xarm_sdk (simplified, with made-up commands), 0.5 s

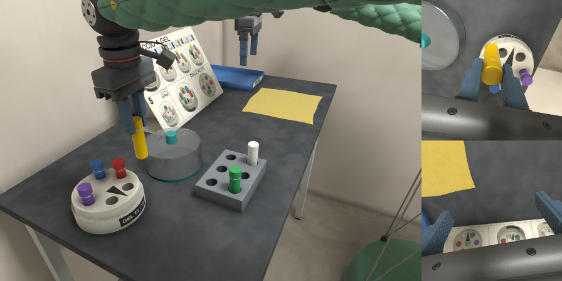R 760 26 228, 0 0 -100, 0 100 0, 110. L 864 500 212, -1 0 -100, 11 99 -1, 25. Base. Camera 541 895 474, 32 -78 -53, -93 -37 -3
right.set_servo_cartesian([760.4, 26.3, 228.4, -179.8, -0.1, 180.0])
right.set_gripper_position(850)
left.set_servo_cartesian([864.2, 500.4, 211.8, -179.7, -0.6, 173.8])
left.set_gripper_position(196)
base.move(0.0, 0.0, 0.0)

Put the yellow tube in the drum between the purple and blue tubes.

right.set_servo_cartesian([760.4, 26.3, 228.3, -179.9, -0.1, 180.0])
left.set_servo_cartesian([966.7, 558.8, 203.1, -179.9, -0.3, 173.8])
left.set_gripper_position(166)
